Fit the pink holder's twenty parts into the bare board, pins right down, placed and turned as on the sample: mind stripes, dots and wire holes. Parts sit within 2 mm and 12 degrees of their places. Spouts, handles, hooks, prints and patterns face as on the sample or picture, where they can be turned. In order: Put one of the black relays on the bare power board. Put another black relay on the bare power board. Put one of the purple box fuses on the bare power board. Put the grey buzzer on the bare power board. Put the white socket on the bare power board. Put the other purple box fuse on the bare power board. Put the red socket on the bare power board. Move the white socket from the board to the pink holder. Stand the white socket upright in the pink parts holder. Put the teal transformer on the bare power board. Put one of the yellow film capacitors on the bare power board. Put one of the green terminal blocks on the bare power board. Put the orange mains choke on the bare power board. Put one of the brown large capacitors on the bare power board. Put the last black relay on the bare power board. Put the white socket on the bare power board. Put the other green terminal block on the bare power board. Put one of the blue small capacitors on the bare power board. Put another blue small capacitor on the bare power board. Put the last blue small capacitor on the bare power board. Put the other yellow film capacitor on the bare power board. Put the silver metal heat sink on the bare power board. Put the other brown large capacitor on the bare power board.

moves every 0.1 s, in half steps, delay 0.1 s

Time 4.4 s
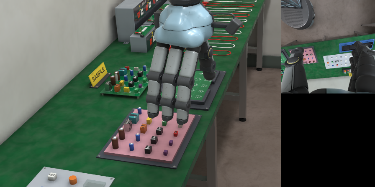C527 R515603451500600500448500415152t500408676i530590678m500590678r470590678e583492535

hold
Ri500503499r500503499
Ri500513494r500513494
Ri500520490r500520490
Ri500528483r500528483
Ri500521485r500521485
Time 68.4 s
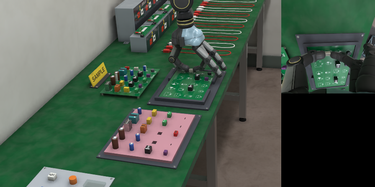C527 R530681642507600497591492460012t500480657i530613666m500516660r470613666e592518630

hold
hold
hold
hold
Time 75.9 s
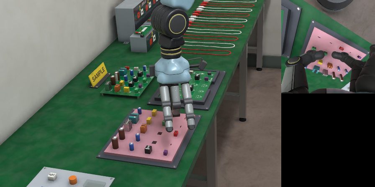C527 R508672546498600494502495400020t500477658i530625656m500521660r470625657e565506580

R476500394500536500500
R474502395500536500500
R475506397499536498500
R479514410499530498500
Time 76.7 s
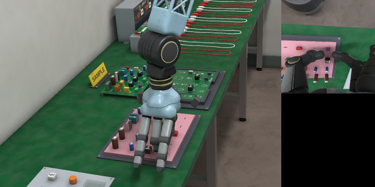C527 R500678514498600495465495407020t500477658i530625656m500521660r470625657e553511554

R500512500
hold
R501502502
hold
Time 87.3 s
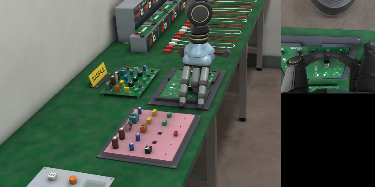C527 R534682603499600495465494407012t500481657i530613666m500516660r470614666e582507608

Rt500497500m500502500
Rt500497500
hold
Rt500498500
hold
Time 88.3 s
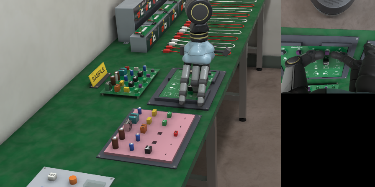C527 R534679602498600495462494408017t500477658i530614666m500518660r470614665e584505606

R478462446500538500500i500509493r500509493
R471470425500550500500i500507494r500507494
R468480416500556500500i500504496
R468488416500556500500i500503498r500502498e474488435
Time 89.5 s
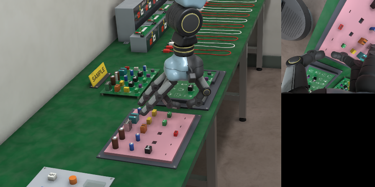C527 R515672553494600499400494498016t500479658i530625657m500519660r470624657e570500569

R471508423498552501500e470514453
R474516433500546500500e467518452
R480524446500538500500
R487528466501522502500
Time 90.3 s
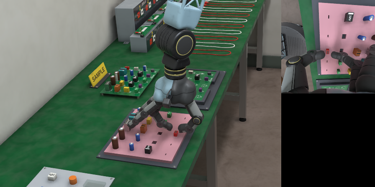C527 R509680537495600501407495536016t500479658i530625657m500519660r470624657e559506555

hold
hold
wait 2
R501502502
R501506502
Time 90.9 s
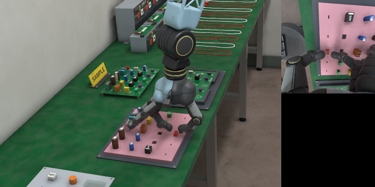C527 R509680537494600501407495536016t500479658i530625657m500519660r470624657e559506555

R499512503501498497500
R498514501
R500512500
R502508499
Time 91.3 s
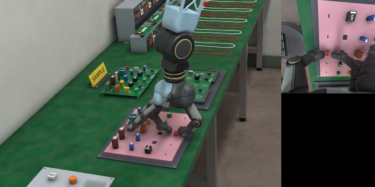C527 R509682538496600501406495535016t500479658i530625657m500519660r470625656e557508555

Rr500498502
Rr500500501
R501500502
hold
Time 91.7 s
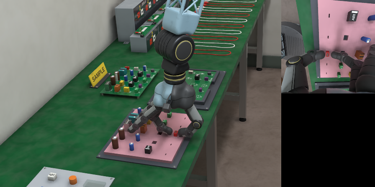C527 R509683538496600501406495535016t500479658i530625657m500519660r470625657e557508554

hold
R500500500
Rt500504500m500496500
Rt500505500m500495500
Rm500495500
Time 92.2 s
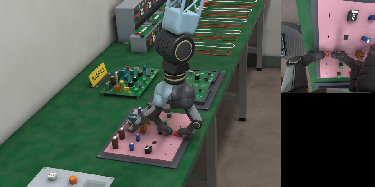C527 R509683538496600501406495535011t500481658i530625657m500516660r470625657e557508555

R500500500t500504500m500495500
Rt500501500m500498500
Rt500500499i500499501m500497498r500498502
Ri500497503r500496504
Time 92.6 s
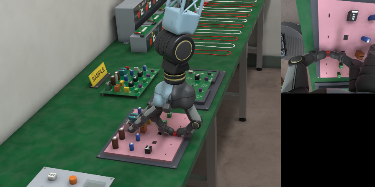C527 R509683538496600501406495535007t500483658i530625657m500513661r470625657e557508555

Rt500501499i500495504m500496498r500495504
Ri500495504m500497499r500496503
Rr500497503
Ri500495504r500495504
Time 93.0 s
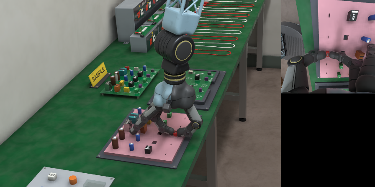C527 R509683538496600501406495535007t500483658i530619662m500513660r470619662e557508555

R500498500
R500494500
R500484500
R500472500
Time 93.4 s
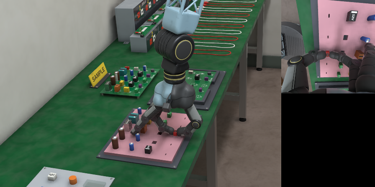C527 R509682537496600501406495535007t500483658i530615665m500513660r470615665e558507555

R502460506500498500500
R502456514500494500500
R505460534500486500500
R507470559500476500500
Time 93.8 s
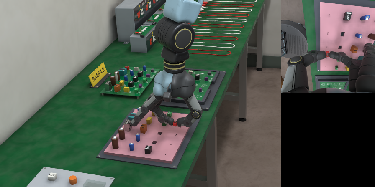C527 R509673541495600502405495530007t500483658i530615665m500513660r470615665e565502560

R510482583500468500500e528488560
R512492595499462498500e522492554
R514498601499458498500e518496549
R513502603500458500500e518498549
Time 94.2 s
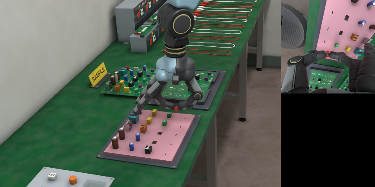C527 R511671559495600500400495504007t500483658i530615665m500513660r470615665e570500571

R513502603500458500500e518500549
R513500603502458499500e517502547
R513500603502458499500e517502545
R513500605502456499500e515504546
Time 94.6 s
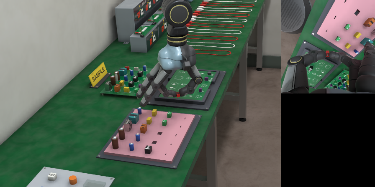C527 R514671581495600499404495474007t500483658i530615665m500513660r470615665e574501582

R513500605500456500500e515506546
R514500607500456500500e515506546
R512498608502454499500e518510555
R512500608502454499500e524514568
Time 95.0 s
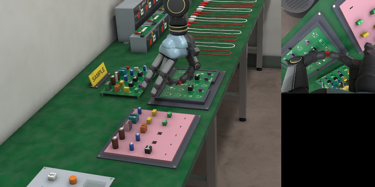C527 R516671603496600497417495444007t500483658i530615665m500513660r470615665e577502593

R512500608502456499500e529518575
R515500609500456500500e532520578
R513500611500454500500e536522577
R515506609500454500500e533528575
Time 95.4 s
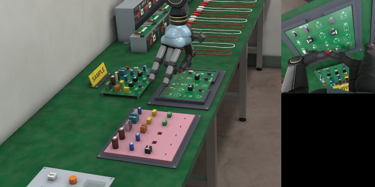C527 R519671626497600496440495420007t500483658i530615665m500513660r470615665e584506609

R512512601502458499500
R510520581502466499500
R505528555500478500500
R504532530500488500500
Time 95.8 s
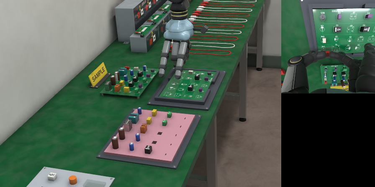C527 R521675644498600495462495408007t500483658i530615665m500513660r470615665e588513622

R502530512500494500500
R501522502
R500514500
R500506500
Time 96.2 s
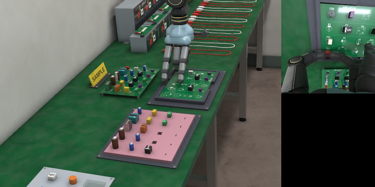C527 R521680645499600495465495407007t500483658i530615665m500513660r470615665e587517625

hold
hold
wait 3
R497502499
hold
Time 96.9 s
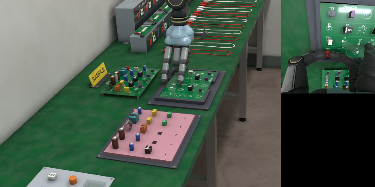C527 R521680645498600495464495407007t500483658i530615665m500513660r470615665e586517625

R497504499
hold
R500504500
R500504500
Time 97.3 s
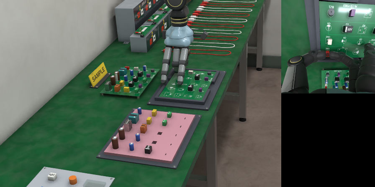C527 R521681645498600495464495407007t500483658i530615665m500513660r470615665e586517625

R500506500
R500506500
hold
hold
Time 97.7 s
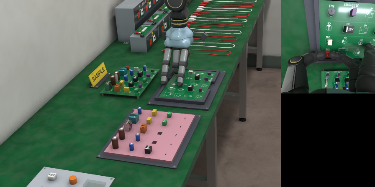C527 R521682645498600495464495407006t500483658i530615665m500513660r470615665e585518626

R500500500
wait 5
Rm500499500
Rt500500501m500499500
Rt500499500m500501500
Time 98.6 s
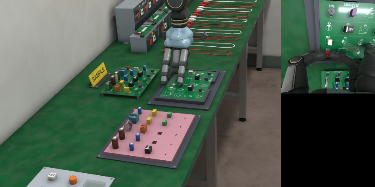C527 R521682645498600495464495407007t500483658i530615665m500513661r470615665e585518626

hold
Rt500498500m500501500
Rt500498500m500502500
Rt500493500i500501500m500506499r500501500
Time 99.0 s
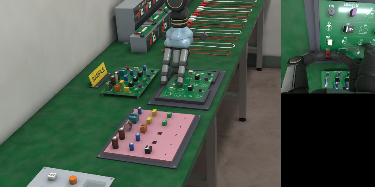C527 R521682645498600495464495407009t500482658i530615665m500514661r470615665e585518626

Rt500492501i500505496m500507500r500505496
Rt500491501i500507494m500505500r500507494
Ri500505496r500507494
Rt500495501i500509492r500505495
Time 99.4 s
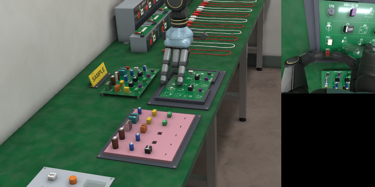C527 R521682645498600496464495407023t500475657i530618663m500521660r470621660e585518626

Ri500505496r500503497
Ri500505496r500502498
Rt500498502
R500496500t500499502
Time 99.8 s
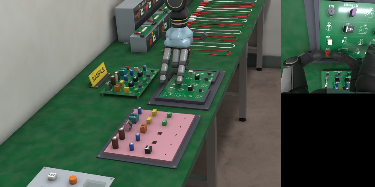C527 R521682645498600496464495407024t500473657i530623659m500521660r470624657e585518626

R500488500i500502498
R502478499500502500500t500501501
R502466499501506502500t500504500
R504462499501518502500t500504499
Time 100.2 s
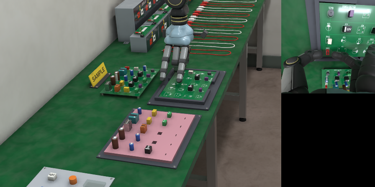C527 R521678645498600496463495407024t500473659i530623659m500521660r470624657e587515624

R507464496499536504500
R510474492500552506500
R514486491502564508500t500501500
R514494491505572509500
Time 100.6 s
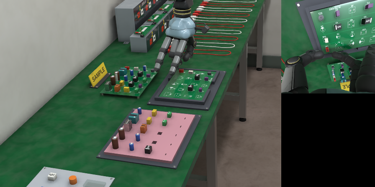C527 R523672644494600497438494421022t500476658i530623659m500521660r470624657e590510619

R516498491507574508500r500501500
R516498491507572508500
R513500489506568506500
R511502490506564504500
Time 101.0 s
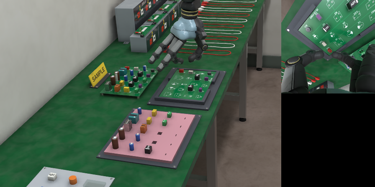C527 R526672642488599507405491469021t500476658i530623659m500521660r470625657e584504605

R512504492508560504500e459494438
R512508492509558501500e457498445
R508518493507550502500e453508452
R506526494506538500500e447516461
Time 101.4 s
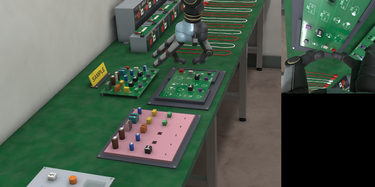C527 R528674641491598516401489510021t500476658i530623659m500521660r470625657e576503594

R503530497504524499500e456520474
R502526499e467518490
R502520499502502499500e479514499
R500510500e490506501
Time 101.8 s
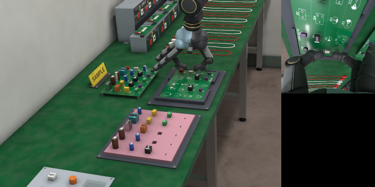C527 R529679641493598519403489521021t500476658i530623659m500521660r470625657e569507591

R499506498e496504501
Re498502501
R500500500
hold
hold
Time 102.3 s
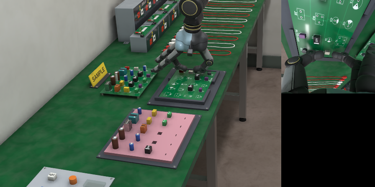C527 R529680641493598519403489520021t500476658i530623659m500521660r470625657e568507591

hold
R501504502498502501500
R501508502497506499500
R501510502
R500506500
